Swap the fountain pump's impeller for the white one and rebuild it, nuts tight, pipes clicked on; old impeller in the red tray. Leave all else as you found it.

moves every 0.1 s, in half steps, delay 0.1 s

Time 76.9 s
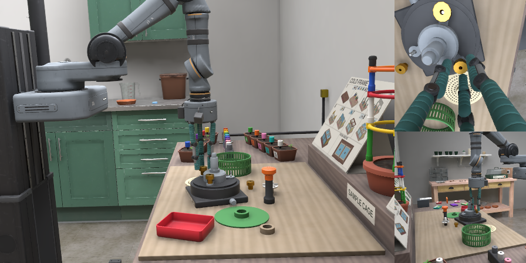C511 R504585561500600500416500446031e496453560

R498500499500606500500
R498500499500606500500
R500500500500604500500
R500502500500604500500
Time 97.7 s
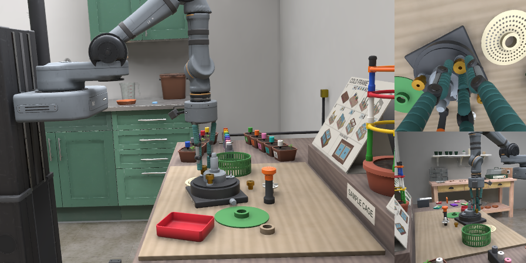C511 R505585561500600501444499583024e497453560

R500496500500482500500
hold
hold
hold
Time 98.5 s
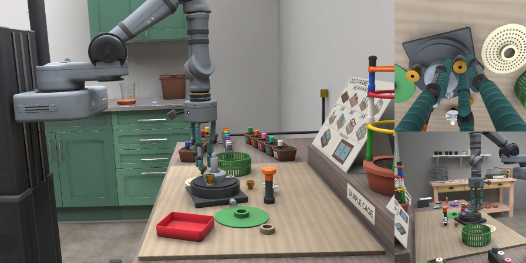C511 R505585562500600501432499574031e496452560

R499516497
hold
R500504500
hold
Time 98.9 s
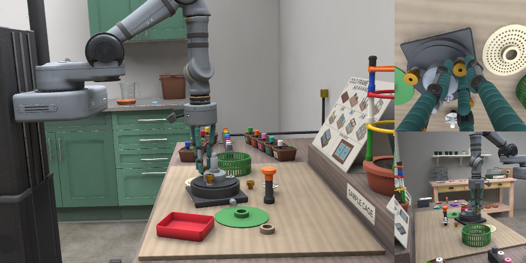C511 R504587561500600501432500574024e496455559

R500502500500500500494
R500500500
R500498500
hold
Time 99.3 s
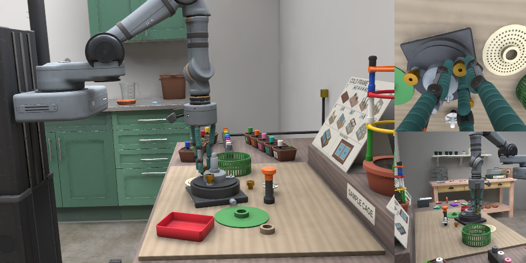C511 R504587561500600501432500574024e496455559

hold
hold
hold
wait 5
Re513500507
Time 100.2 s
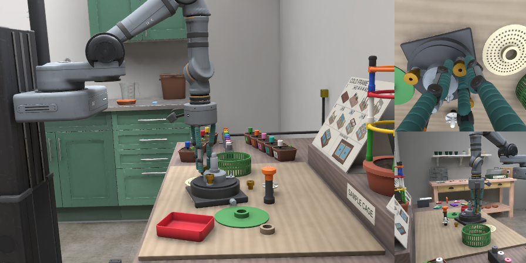C511 R504587561500600501432500574024e496454559

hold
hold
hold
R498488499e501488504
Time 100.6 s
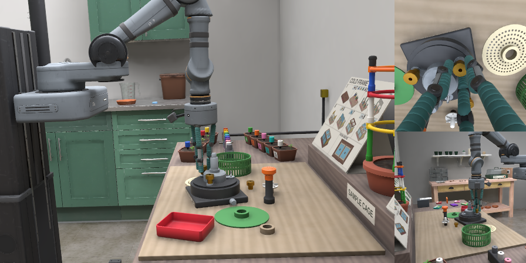C511 R505587561500600500432500574024e498454560

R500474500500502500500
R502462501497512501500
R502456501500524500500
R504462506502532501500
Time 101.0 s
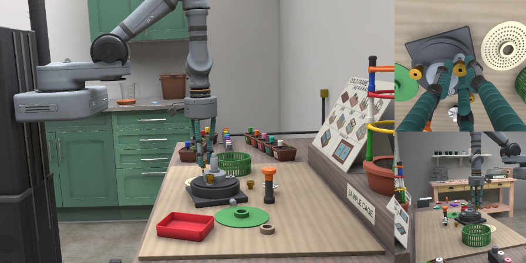C511 R505581561501600500437500578025e495450561

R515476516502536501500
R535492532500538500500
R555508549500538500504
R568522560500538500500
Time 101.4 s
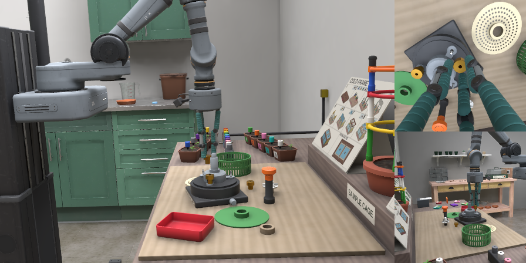C511 R510576566500600501461500592025e492446563

R573534562498538499500
R571544562499538497500
R566554560501538496500
R558564552501536496500
